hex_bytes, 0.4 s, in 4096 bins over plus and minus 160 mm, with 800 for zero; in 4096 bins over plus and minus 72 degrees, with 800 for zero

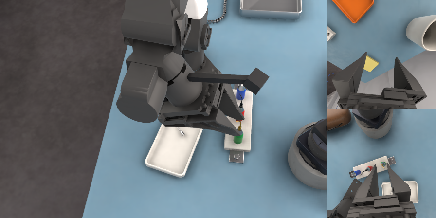R 78 566 339, 47 87 -15, -30 0 -95, 28. L 27 511 -167, 4 100 0, 52 -2 -85, 75. Camera 1470, -6 83 55, 100 7 0

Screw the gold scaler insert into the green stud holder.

81A85E7E19C28104C6A0A800800800800800800000
